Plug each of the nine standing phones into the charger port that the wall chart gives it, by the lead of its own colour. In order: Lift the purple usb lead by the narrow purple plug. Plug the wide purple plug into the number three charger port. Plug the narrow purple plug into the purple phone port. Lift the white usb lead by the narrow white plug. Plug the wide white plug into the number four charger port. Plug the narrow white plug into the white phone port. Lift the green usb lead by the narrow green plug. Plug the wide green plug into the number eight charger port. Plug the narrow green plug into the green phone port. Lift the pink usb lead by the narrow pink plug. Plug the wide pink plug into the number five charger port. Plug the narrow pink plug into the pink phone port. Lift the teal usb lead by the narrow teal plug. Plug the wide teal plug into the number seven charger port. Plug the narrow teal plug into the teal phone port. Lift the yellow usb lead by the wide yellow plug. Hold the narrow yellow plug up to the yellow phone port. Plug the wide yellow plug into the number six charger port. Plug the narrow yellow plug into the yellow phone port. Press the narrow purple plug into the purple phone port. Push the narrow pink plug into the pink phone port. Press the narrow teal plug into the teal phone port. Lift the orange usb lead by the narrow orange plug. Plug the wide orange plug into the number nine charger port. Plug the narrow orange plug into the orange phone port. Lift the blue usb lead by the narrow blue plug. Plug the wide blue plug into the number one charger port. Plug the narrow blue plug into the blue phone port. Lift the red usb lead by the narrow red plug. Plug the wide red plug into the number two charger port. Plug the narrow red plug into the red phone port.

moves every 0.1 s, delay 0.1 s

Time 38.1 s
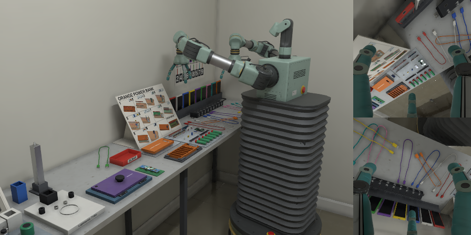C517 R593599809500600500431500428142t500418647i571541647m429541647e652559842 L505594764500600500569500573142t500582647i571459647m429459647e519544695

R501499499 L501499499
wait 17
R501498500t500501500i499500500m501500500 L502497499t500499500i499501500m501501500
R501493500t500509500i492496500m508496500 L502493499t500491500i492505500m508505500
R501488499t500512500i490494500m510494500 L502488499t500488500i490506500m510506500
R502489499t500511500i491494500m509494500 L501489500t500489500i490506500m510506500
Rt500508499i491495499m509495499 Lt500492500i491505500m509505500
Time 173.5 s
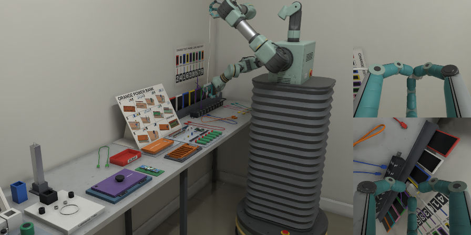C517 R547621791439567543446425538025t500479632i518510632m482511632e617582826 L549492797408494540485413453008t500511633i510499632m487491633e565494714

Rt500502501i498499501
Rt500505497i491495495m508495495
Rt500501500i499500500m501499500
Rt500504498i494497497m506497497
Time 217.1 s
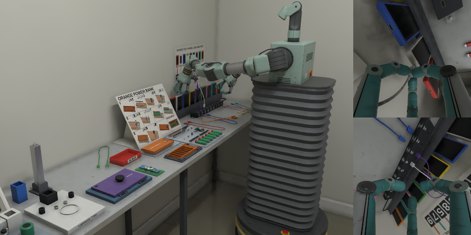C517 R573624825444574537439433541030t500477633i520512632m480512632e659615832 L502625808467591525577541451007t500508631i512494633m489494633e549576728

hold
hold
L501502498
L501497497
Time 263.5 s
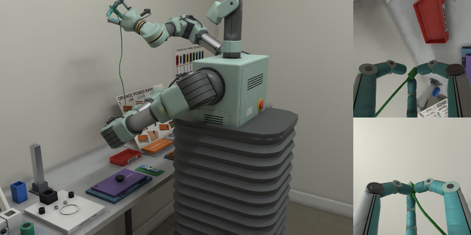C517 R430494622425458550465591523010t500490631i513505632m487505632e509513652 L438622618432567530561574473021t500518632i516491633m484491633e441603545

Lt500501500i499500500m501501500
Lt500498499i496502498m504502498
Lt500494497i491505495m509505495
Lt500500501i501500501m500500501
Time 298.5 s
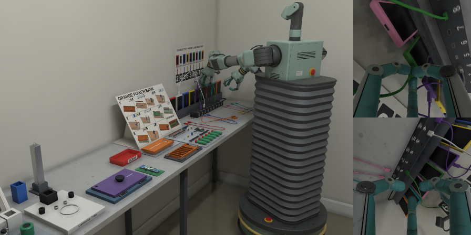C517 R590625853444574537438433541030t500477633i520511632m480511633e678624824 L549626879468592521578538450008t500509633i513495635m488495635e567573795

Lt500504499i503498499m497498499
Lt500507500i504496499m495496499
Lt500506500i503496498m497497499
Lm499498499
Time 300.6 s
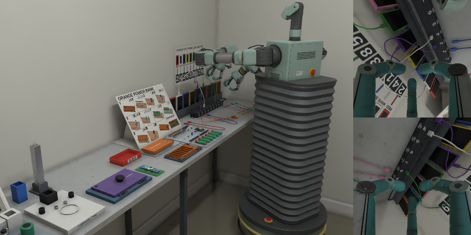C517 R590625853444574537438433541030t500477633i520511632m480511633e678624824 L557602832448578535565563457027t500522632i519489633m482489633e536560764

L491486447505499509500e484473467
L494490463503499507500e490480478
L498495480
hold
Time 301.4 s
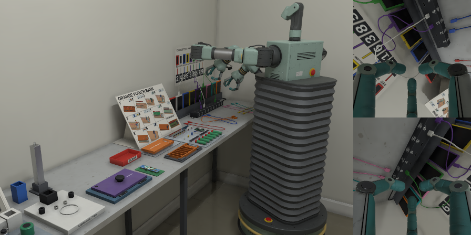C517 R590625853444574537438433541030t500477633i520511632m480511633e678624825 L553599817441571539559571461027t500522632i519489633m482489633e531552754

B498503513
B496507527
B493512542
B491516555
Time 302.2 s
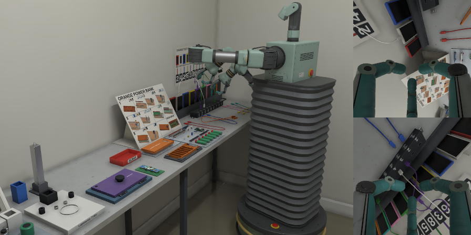C517 R556625816436574520429433522030t500477633i520511632m480511633e649624813 L530599771433571521568571479027t500522632i519489633m482489633e526552705

B489518567
B491516558
B493513547
B495509533
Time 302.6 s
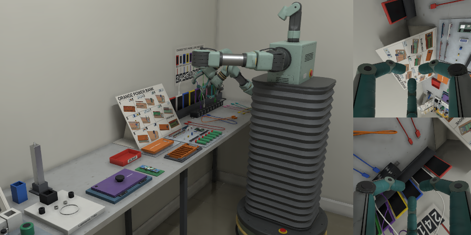C517 R540625788434574509426433510030t500477633i520511632m480511633e632624802 L523599739430571509570571491027t500522632i519489633m482489633e530552675

B497505518
L502498503
hold
hold
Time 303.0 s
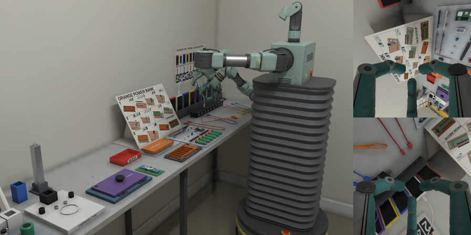C517 R538625784433574506426433507030t500477633i520511632m480511633e629624799 L522598735430571507570571493027t500522632i519489633m482489633e531552669

hold
hold
R506498506506495498500t500501500m501500500 L502499500500501500500t500504500i504498500m496498500
R511498516512490496500t500503499i497498499m504498498 L503500504500502500500
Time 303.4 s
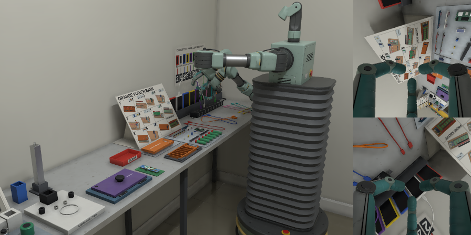C517 R538625783434575507426433506030t500477633i520511632m480511633e629624800 L522599734430571507570571493028t500522632i519489633m481489633e531552669

R518499530521483493500t500502500i498499500m501499500 L503501507500504500500
R522499538526477490500t500503499i496498498m503498498 L503502509500505500500
R526500543529473487500t500500501i500500501m499501501 L503503509500506500500
R526500544529471486500m499501501 L504503509500506500500
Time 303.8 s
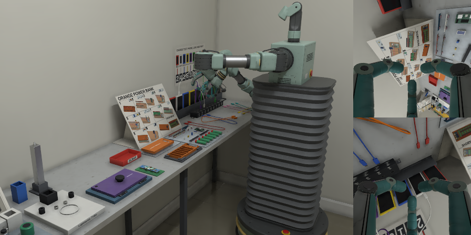C517 R545625796440579513422445469024t500480632i518510631m483510631e633619813 L523600737430571511570570489035t500526632i522487633m478487633e531555669

R527501544529470485500 L504503509500507500500
R527503545527469484500t500499500 L504504510500507500500
R528504546526469483500 L504504510501508501500
R528504547524468482500e521479533 L504504511501508501500
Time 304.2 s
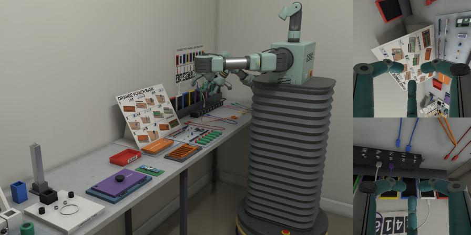C517 R555627811449584520434477428027t500479633i519510633m482511633e640611828 L523602741432571517569570483035t500526632i522487633m478487633e531559669

R529505548523468481500e522481530 L504504511501508501500
R530506550522467480500e524482527 L504505512500508501500
R532509553520466479500e526483526 L504506513500509500500
R533510556518466478500e528485523 L504506514501510501500
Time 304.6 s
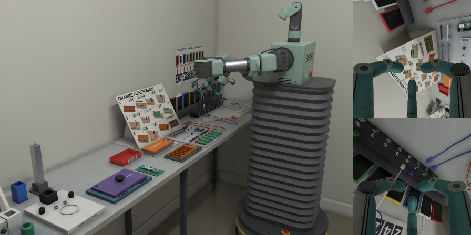C517 R565629829461589525467512406027t500478633i519510633m482511633e649604838 L524604745433570524566571476035t500526632i522487633m478487633e531564669

R535513558514468478500 L504507515501511501500
R535515560511470479500 L505507516501512502500
R536517561506475481500 L505508518501513502500
R536519561502481484500 L505508518501513502500
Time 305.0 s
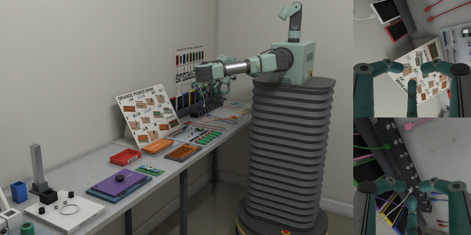C517 R578635850475593526508529405027t500478633i519510633m482511633e659600845 L526607751436569534561572468035t500526632i522487633m478487633e532570669

R535522558497489487500e520497507 L504506514501510502500
R533526555495495489500 L503503508501506501500
R530532551492498490500
R528536547491500492500
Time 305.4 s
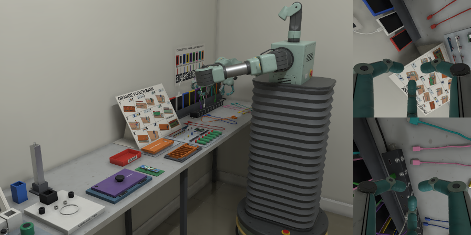C517 R590645870487597519522521405027t500478633i519510633m482511633e666599847 L527609755439568540557573463035t500526632i522487633m478487633e533573669

R522534537491500494500
R516527527493500496500
R509516515496500498500
R505506506
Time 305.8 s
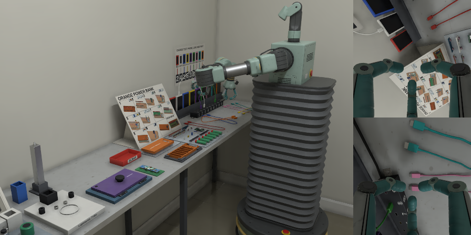C517 R597656881493599508522510403027t500478633i519510633m482511633e665599846 L527609756439568540557573463035t500526632i522487633m478487633e533573669

hold
hold
hold
hold
hold
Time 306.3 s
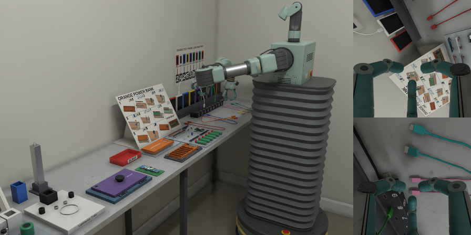C517 R597656881493599509522510403027t500478633i519510633m482511633e665599846 L527609755439568540557573463035t500526632i522487633m478487633e533573669

R500498498 L500499499
R499497498 L500500499
hold
hold
hold
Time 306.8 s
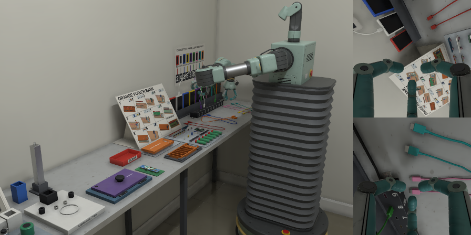C517 R597656881493599509522510403027t500478633i519510633m482511633e665599846 L526609755439568540557573463035t500526632i522487633m478487633e533574668

R503510498496498497500
R505522498493497494500
R506529498493497494500
R504526498495498495500 L500499499
R503520498
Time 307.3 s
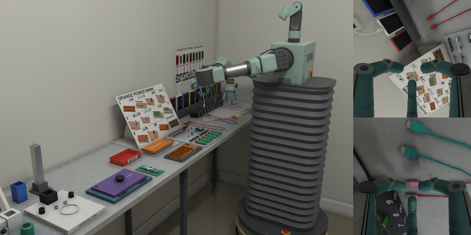C517 R598663881499600501525502403027t500478633i519510633m482511633e660601844 L526609755439568540557573463035t500526632i522487633m478487633e533574668

R502514498499499499500
R502508499
hold
R502503499
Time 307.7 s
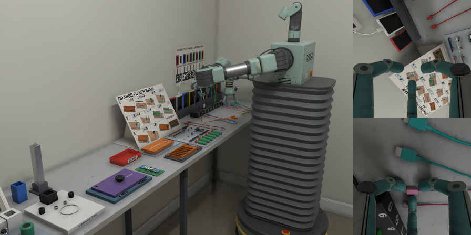C517 R598668880500600500526500404026t500478633i519510633m483510632e658601843 L526609755439568540557573463035t500526632i522487633m478487633e533574668

Rt500505500i496498500m502498501
Ri495498500m503498501
Rt500505500i495498500
Rt500504500i495497500m503498501
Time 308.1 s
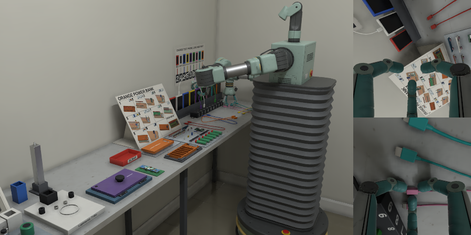C517 R598668880499600499527499404020t500483633i515509633m484510632e658601843 L526609755439568540557573463035t500526632i522487633m478487633e533574668

Rt500504500i495497500m503498501
Rt500504500i495497500m503498501
Rt500499500i499499499m499500500
Rt500502497i495497495m504497497
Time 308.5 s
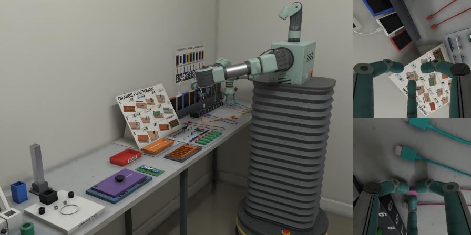C517 R598668880499600499527499404014t500486633i512507634m485509633e658601843 L526609755439568540557573463035t500526632i522487633m478487633e533574668

hold
Rt500503498i495497497
Rm505497499
Ri494498497m505497498
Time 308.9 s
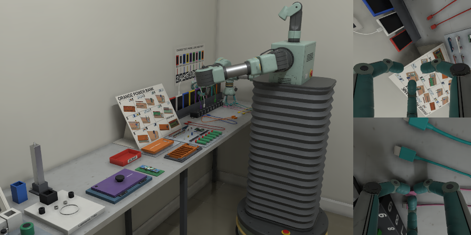C517 R598668880499600499527499404013t500487631i511505632m485509631e658602843 L526609755439568540557573463035t500526632i522487633m478487633e533574668

Rt500503499m506496498
Ri493498496m507496497
Rt500504498i492498495m508496496
R503498499i492497495m509495496
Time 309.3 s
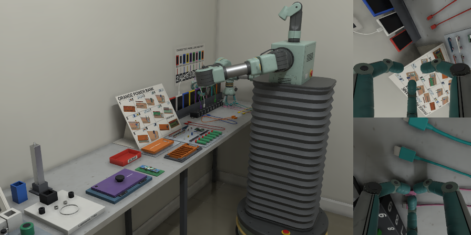C517 R598668880499600499527499404012t500487632i511505632m485509631e658602843 L526609755439568540557573463035t500526632i522487633m478487633e533574668

R502492499t500505497i491497494
R502480498502500500500i490497494m511494495
R500465497503500503500t500505497i491497494m512494493 L502498500
R498452493505499508500i493498495 L503498499
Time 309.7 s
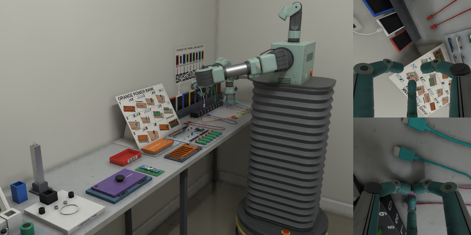C517 R598664880500600500526501404010t500488631i508504631m484509633e661600845 L526609756439568540557573463035t500526632i522487633m478487633e533574668

R496443488507498512500i495498496m512494491 L504498500
R494436484510498516500t500505497i494498496m513493490
R492430482512497519500t500506496i492497495m515492489 L504499501
R491426479515497522500t500507495i491497494m516492487e532489509 L504499502
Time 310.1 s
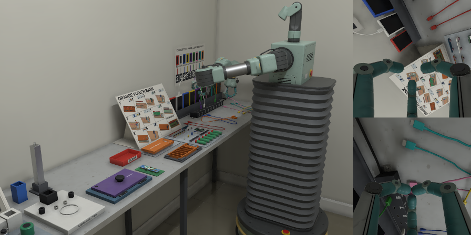C517 R596645877485598511527514405009t500489631i508504631m484509633e673596849 L527609756439568540557573463035t500526632i522487633m478487633e533574669

R490424477516496524500e528491506 L505499503
R489424476518496526500e524494504 L505499503
R488423476519496527500t500506496e518494503 L505498503
R488424475519496527500e512497501 L506499503
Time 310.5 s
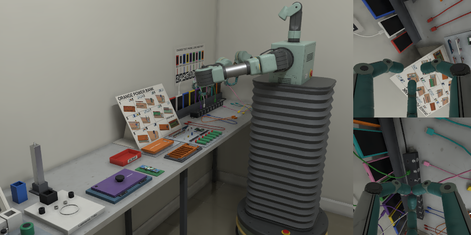C517 R591618870457585529523541412009t500489631i508504631m484509633e683593851 L528609757439568540557573463035t500526632i522487633m478487633e533574672

R488424475520497527500e505500500 L506498503
R488425475521497528500i491497494m516491486e499506497 L507499504
R488426476523497530500 L507499504
R488425477525497531500 L507499505
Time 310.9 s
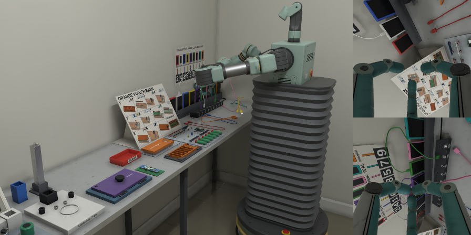C517 R586591862431557545508567427009t500489631i508504631m484509633e685594851 L530609759439568540557573463035t500526632i522487633m478487633e532574674

R488425477526498532500 L507499505
R487425477524499530500e475520490 L509499506
R486426475522499527500i492498495m517491485e464516490 L511499508
R484427473517499520500e449503493 L515499510
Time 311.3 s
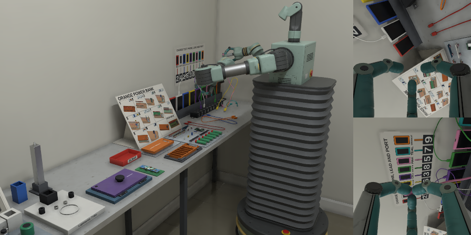C517 R581564855417514554482584449009t500489631i508504631m484509633e677599848 L533609761438568540557573463035t500526632i522487633m478487633e532574678

R482430470511500513500 L518499513
R481434468506500507500t500504498i494499497m515492487 L520498515
R481439465t500503499i496500499m513493489 L521498516
R481444463m513493488 L522498516
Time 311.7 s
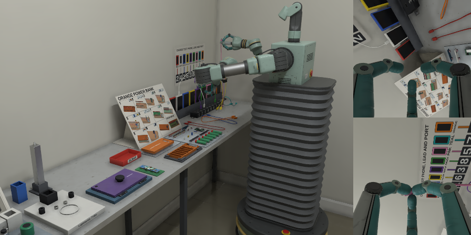C517 R574540845416494554469586461009t500489631i508504631m484509633e654593847 L539609766439568540557573463035t500526632i522487633m478487633e533573688

R480446461i496501499m514492488 L523499517
R480449458t500504497m512492489e428461472 L524498518
R479451456i497500499m510492492e432461466 L524498519
R479453454t500507494i497499498m504494497e437462461 L525498519
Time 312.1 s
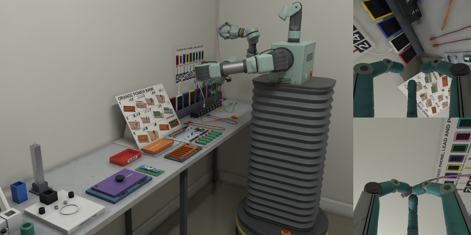C517 R567522832416494554468586461005t500486634i507505632m493506625e628578838 L546609772438568540557573463035t500526632i522487633m478487633e535571700

R478455453t500509494i492495494m502495501e444460458 L525499519
R478457452e451460456 L526499519
R478458451t500510493i493496495m501496502e458461456 L526498519
R478459450t500511491i492496494e464463456 L526498519
